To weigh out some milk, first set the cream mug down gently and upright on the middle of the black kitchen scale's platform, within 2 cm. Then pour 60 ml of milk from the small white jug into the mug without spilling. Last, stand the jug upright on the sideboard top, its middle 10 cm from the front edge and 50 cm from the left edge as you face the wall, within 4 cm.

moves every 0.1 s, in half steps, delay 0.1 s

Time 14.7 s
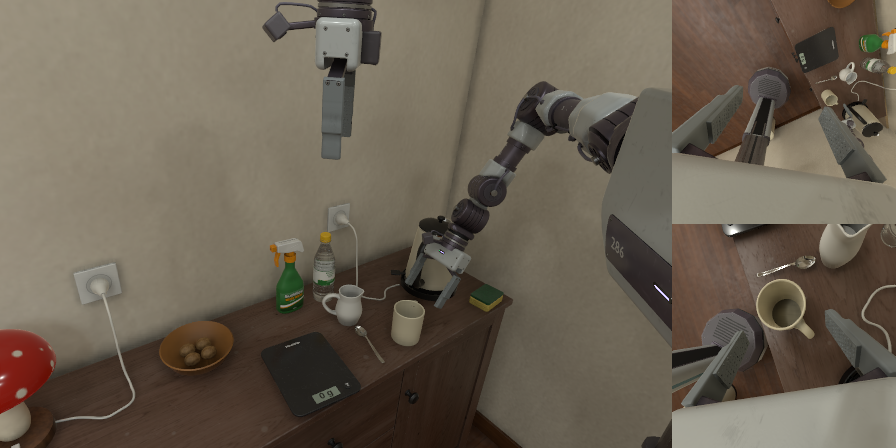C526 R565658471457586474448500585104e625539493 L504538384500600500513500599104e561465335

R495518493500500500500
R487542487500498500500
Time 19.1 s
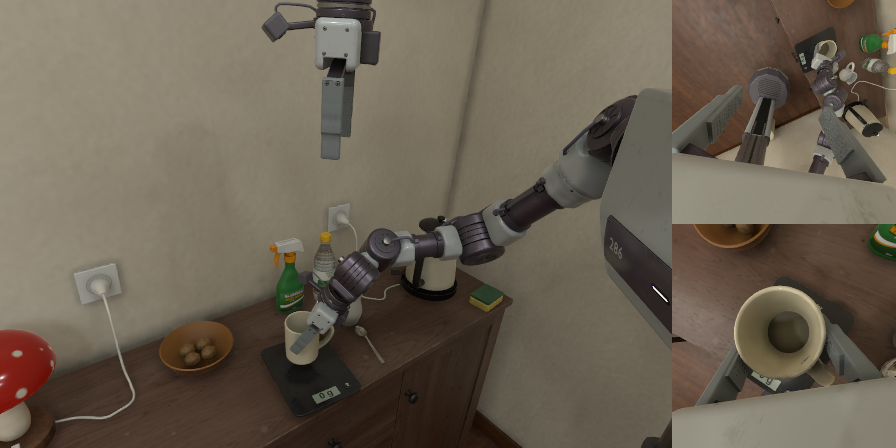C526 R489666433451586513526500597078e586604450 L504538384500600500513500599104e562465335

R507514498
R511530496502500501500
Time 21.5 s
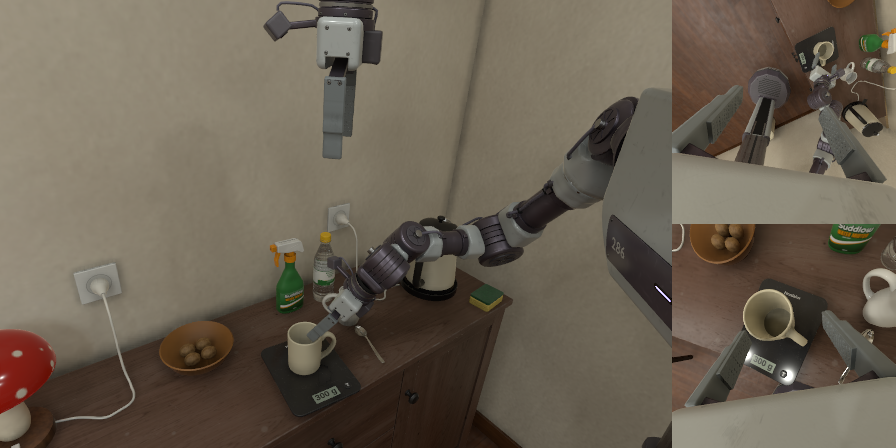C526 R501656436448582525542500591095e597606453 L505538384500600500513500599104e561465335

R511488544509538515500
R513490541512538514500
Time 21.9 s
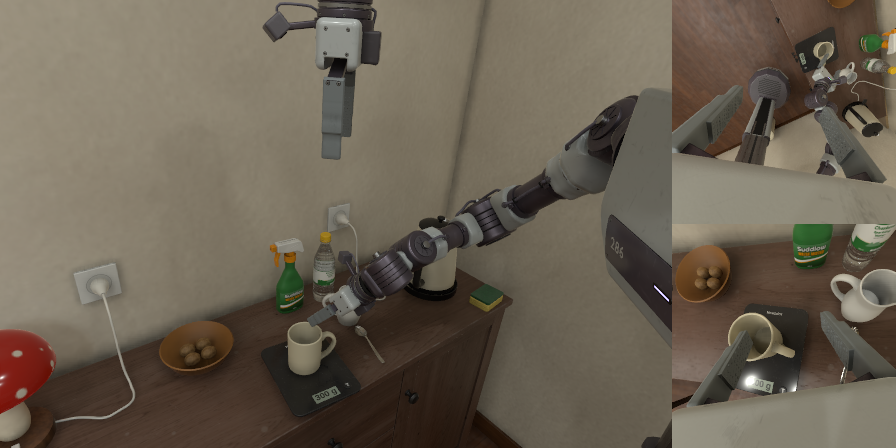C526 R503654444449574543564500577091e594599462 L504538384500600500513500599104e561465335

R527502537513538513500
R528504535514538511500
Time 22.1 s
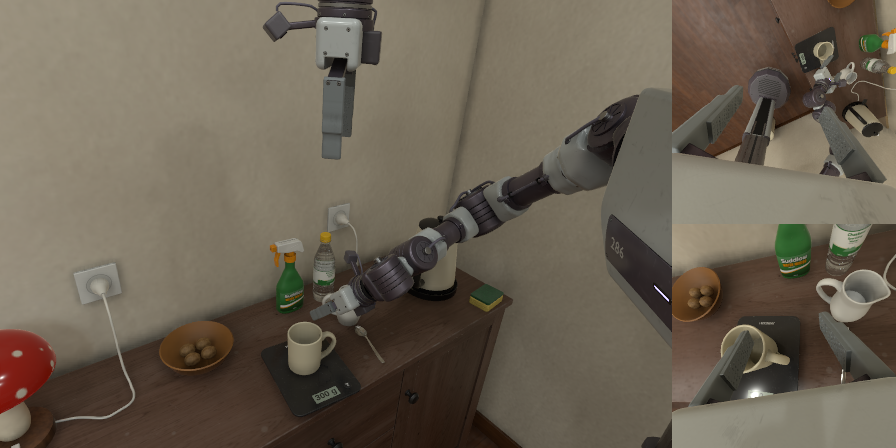C526 R505654449451570552573500568088e590594465 L504538384500600500513500599104e561465335

R528506535515536510500
R531508532514536508500
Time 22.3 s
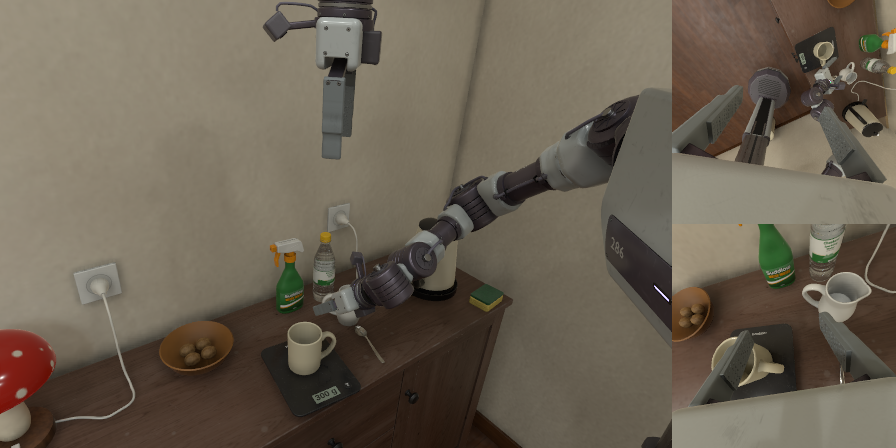C526 R507655452456566561581500559088e586591466 L504538384500600500513500599104e561465335

R534508532515538507497
R535510530515538507500
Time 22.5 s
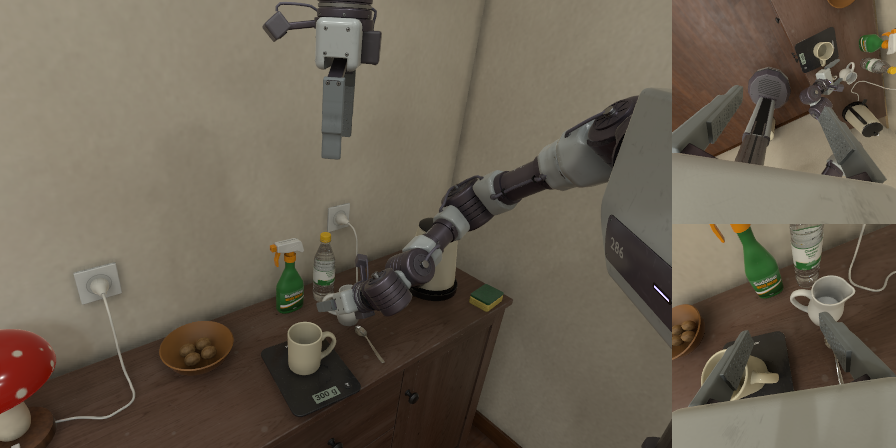C526 R510656456462562569587500549088e583590465 L504538384500600500513500599104e561465335

R536510531518538506500
R536512528518536506500
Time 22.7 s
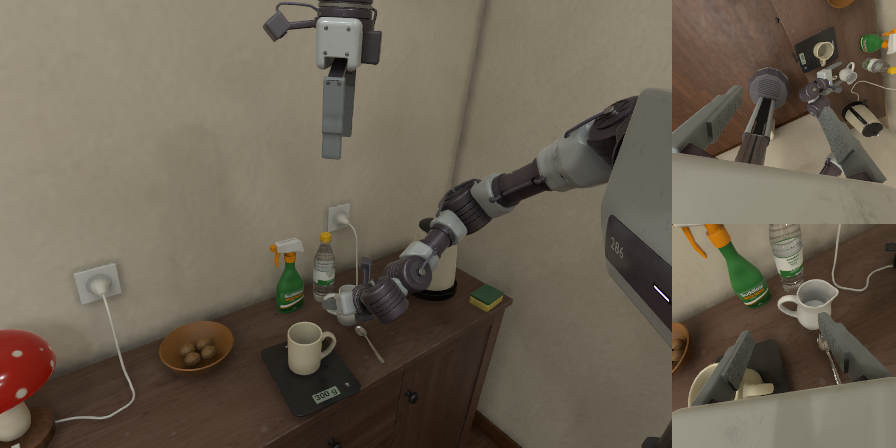C526 R513657459469557576593500537085e581591462 L504538384500600500513500599104e561465335

R536512526518536504500
R532510520513530503500
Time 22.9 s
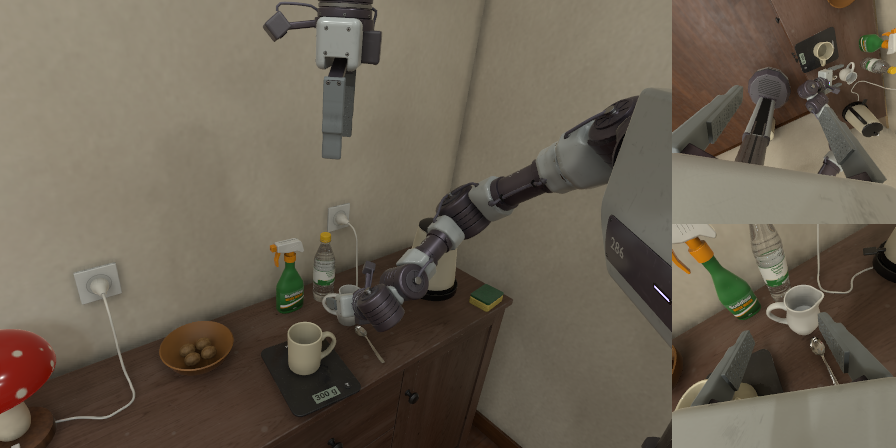C526 R516658462478552582597500526085e579592460 L504538384500600500513500599104e561465335

R527508514510524500500
R517502508
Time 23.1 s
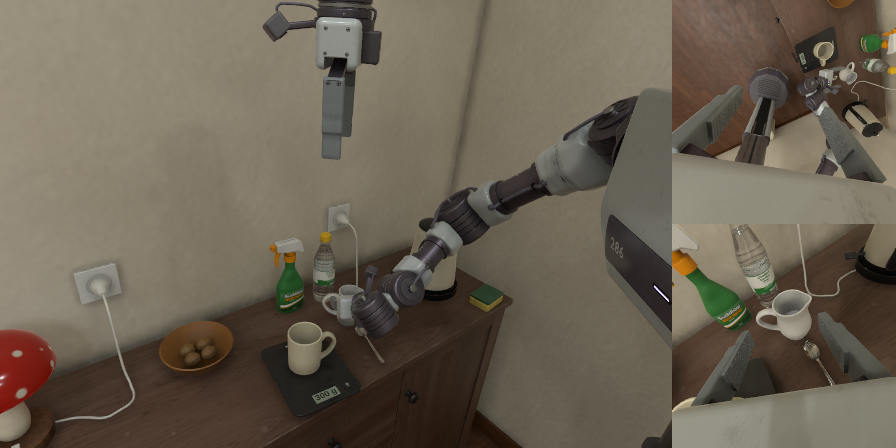C526 R519659464486548586599500516085e578595457 L504538384500600500513500599104e561465335

R509500502503506500500
hold
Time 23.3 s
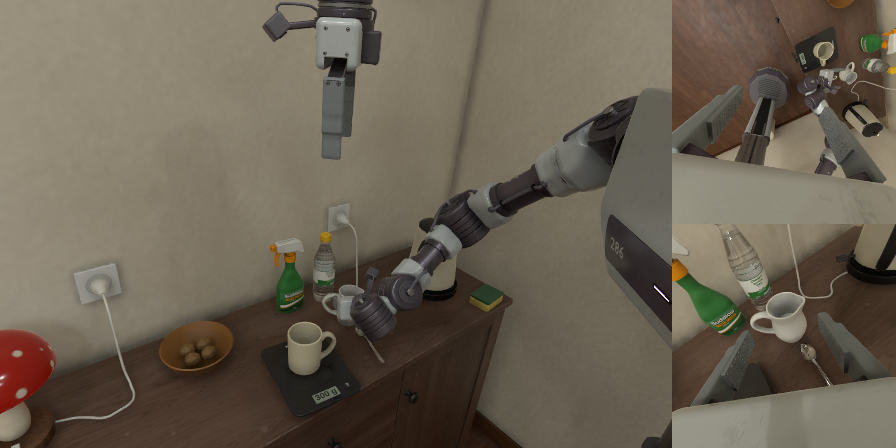C526 R520660465489547588599500512085e577596455 L504538384500600500513500599104e561465335

hold
hold
R501518511
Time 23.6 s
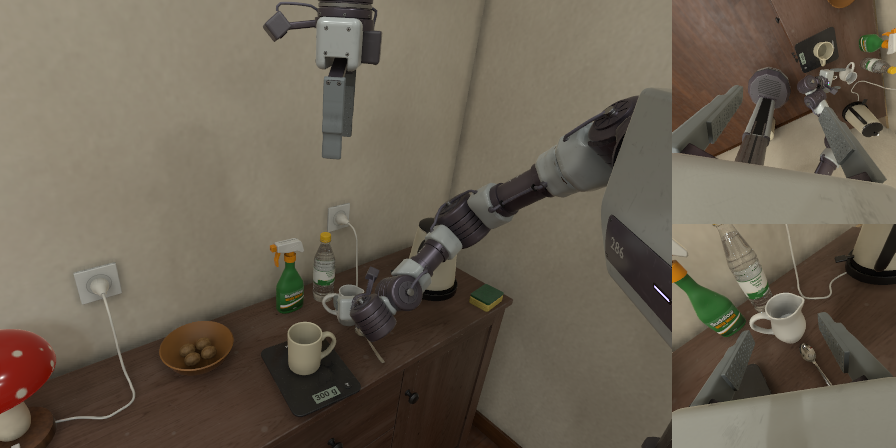C526 R521660465490547588599500512085e577596455 L505538384500600500513500599104e561465335

R501540528
R500562551
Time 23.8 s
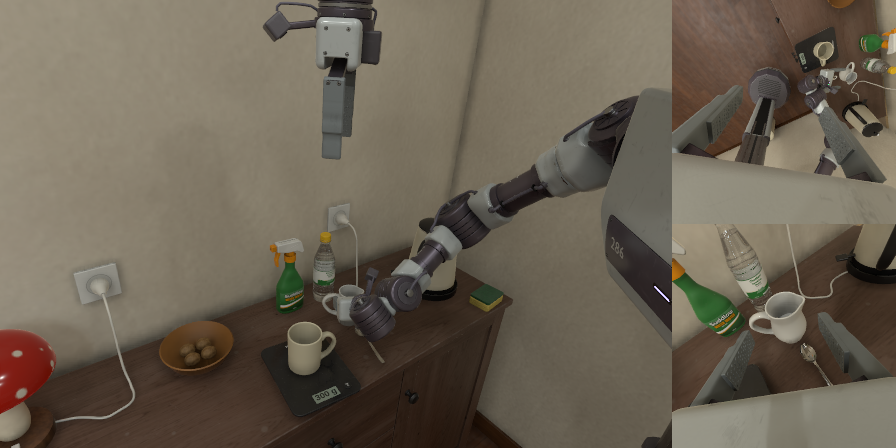C526 R520662466490547588599500512085e577596455 L504538384500600500513500599104e561465335

R499568563
R496558566
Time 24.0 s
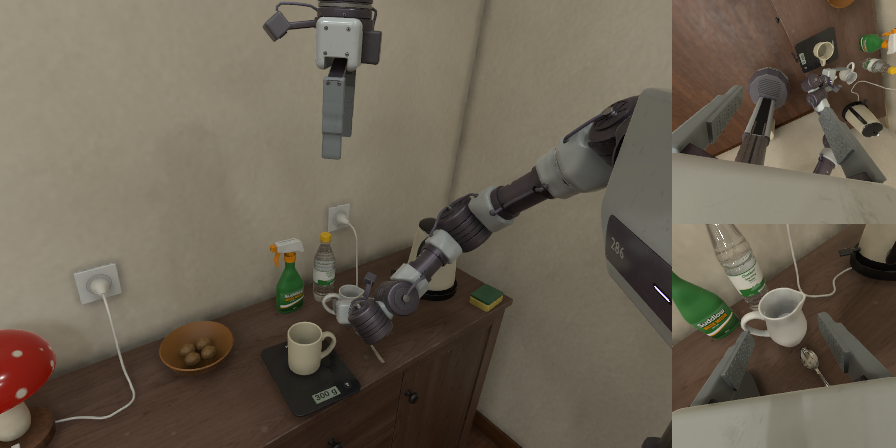C526 R520669472490547588599499512085e578597454 L504538384500600500513500599104e561465335

R496540560
R497524543
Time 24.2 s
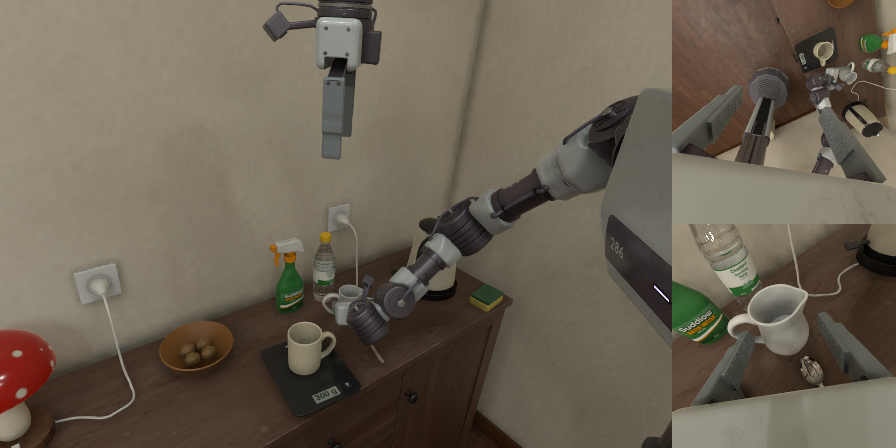C526 R520674478490546588599499511085e578599452 L504538384500600500513500599104e561465335

R499514524
R500506510
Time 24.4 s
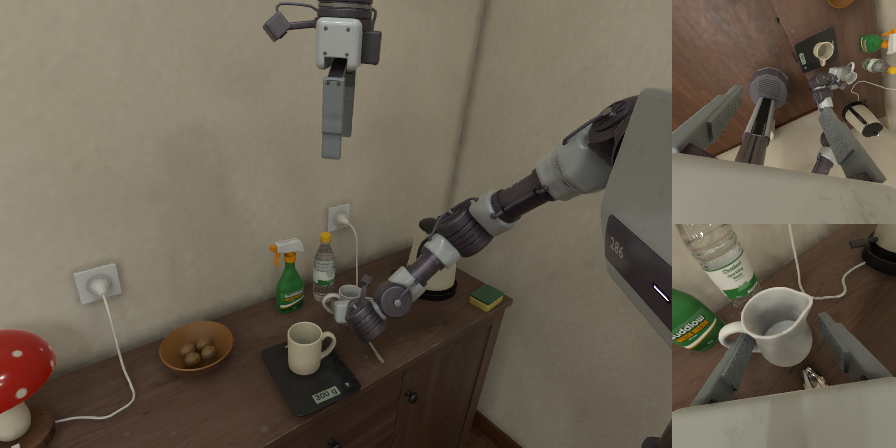C526 R519676482490547588599499512085e579599451 L504538384500600500513500599104e561465335

hold
hold
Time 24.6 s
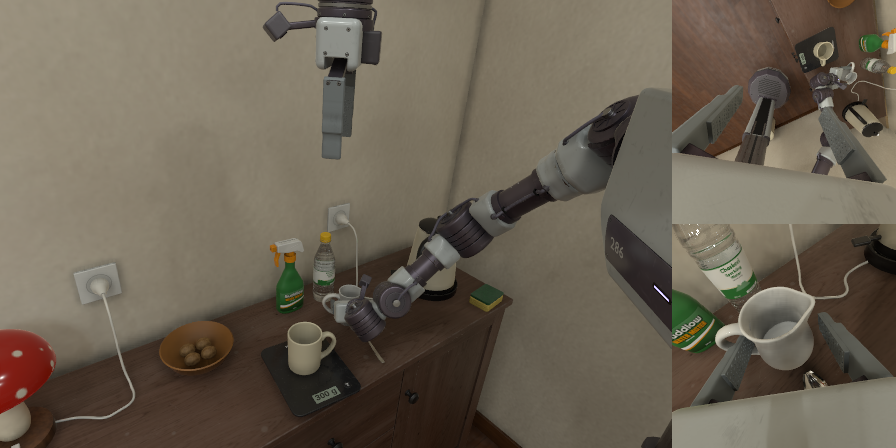C526 R519677483490547588599500512085e578599451 L504538384500600500513500599104e561465335

hold
R502496497502500501471
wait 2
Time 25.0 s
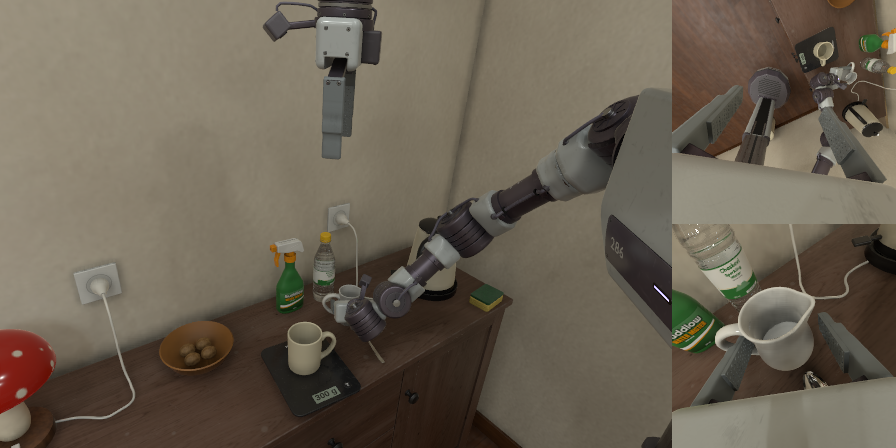C526 R519677483490547588599500512085e579599451 L504538384500600500513500599104e561465335

hold
hold
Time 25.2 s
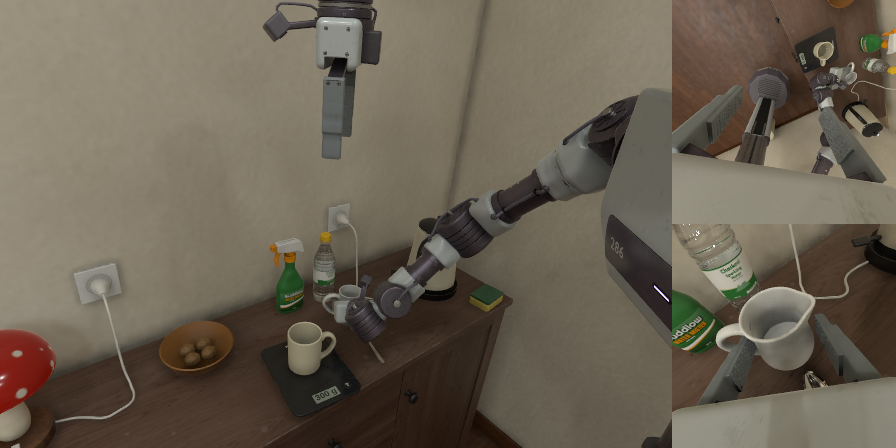C526 R519677483489546588599500512073e578599451 L504538384500600500513500599104e561465335

hold
hold
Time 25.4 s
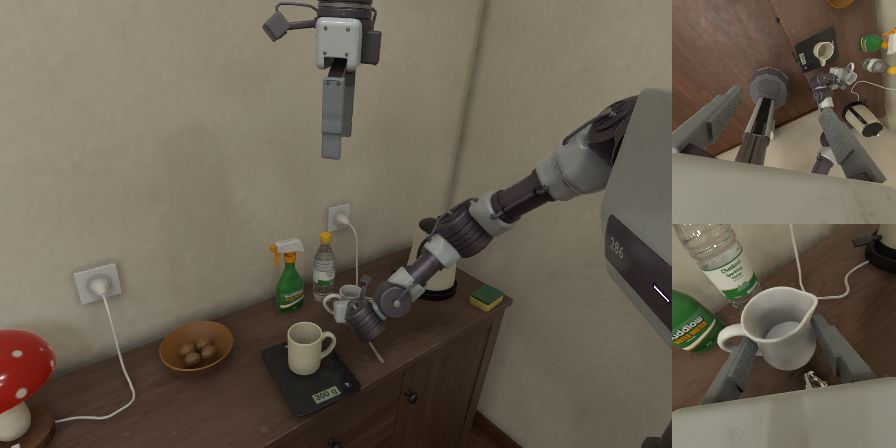C526 R519677483489546588599500512072e578599451 L504538384500600500513500599104e561465335

hold
R501488498
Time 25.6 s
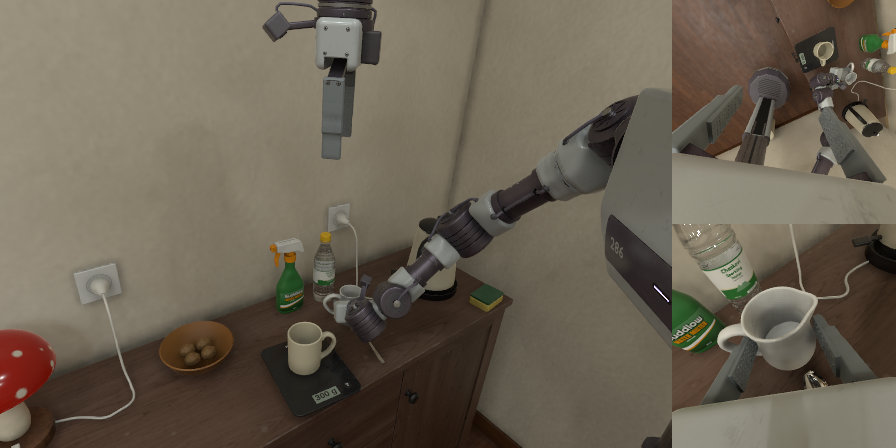C526 R519677483489546588599500512072e578599451 L504538384500600500513500599104e561465335

R501470498
R491448495499496502500
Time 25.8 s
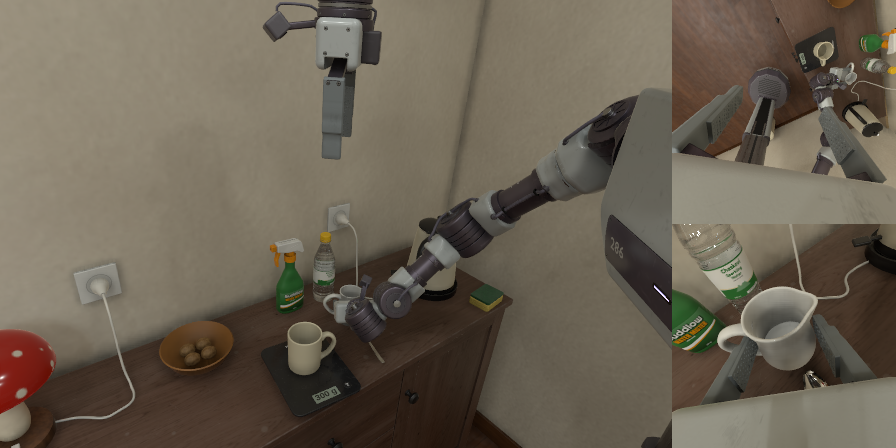C526 R519677483489546588599500512072e579599451 L504538384500600500513500599104e561465335

R473430489500490503500
R446426478501482506500
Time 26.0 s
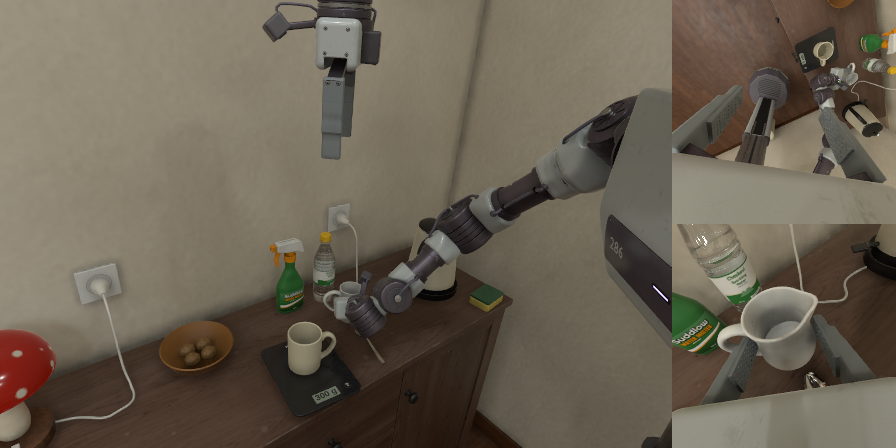C526 R518673483489547588599500513072e579597454 L504538384500600500513500599104e561465335

R418430468499474507500
R398438458498468509500
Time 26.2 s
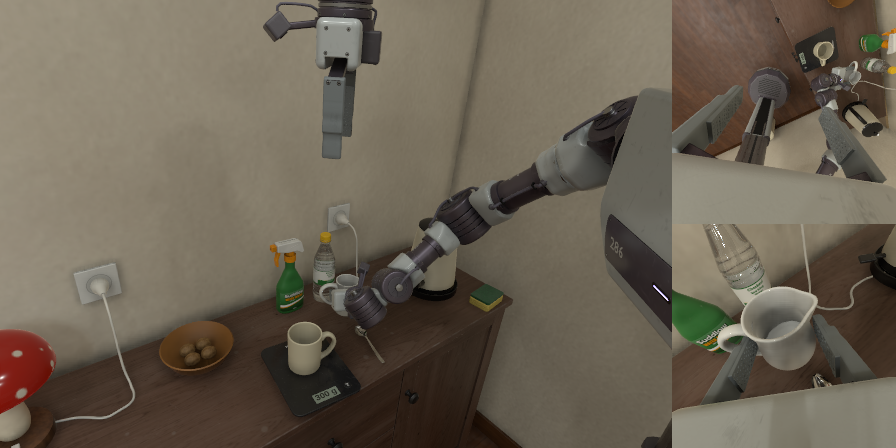C526 R514666482483547587598501518072e578594458 L505538384500600500513500599104e561465335

R388442455497464510500
R392446450497464510500
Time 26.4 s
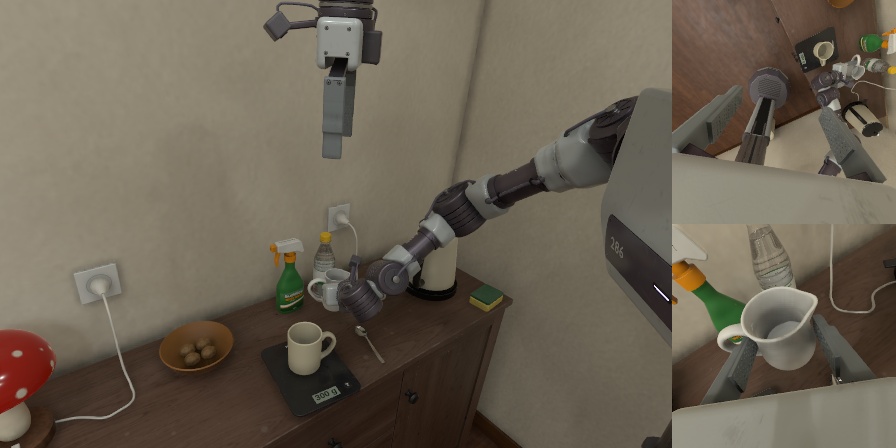C526 R505660478473547584596504528072e575590459 L505538384500600500513500599104e561465335

R398446448497464510500e464468497
R411450438494462511500
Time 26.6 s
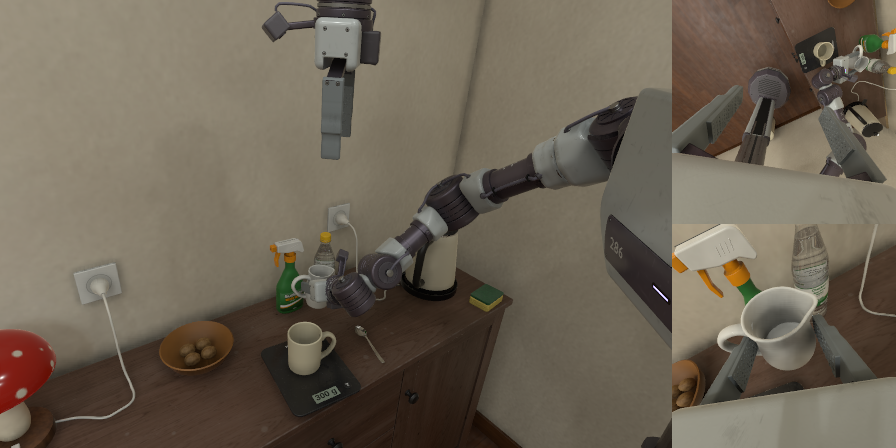C526 R494656474462547580592508539072e571586459 L504538384500600500513500599104e561465335

R428454430492462514500
R445460424492462514500
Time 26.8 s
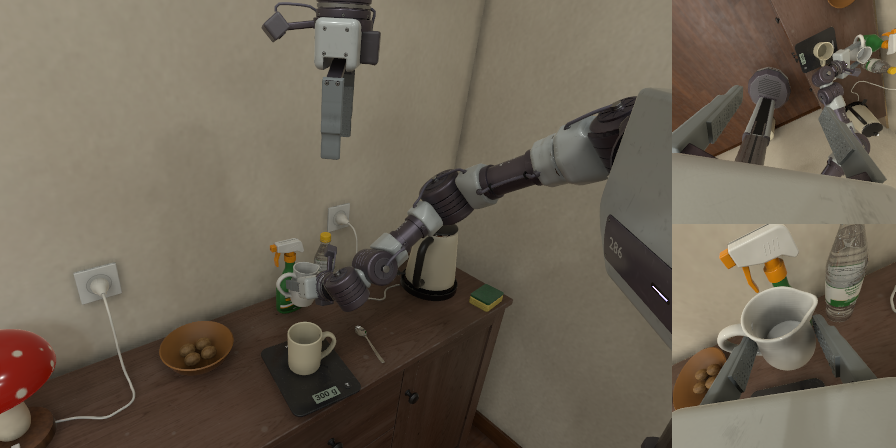C526 R484651468451547574586511550072e568583459 L504538384500600500513500599104e562464335

R462468416490462515500
R474474411489462514500
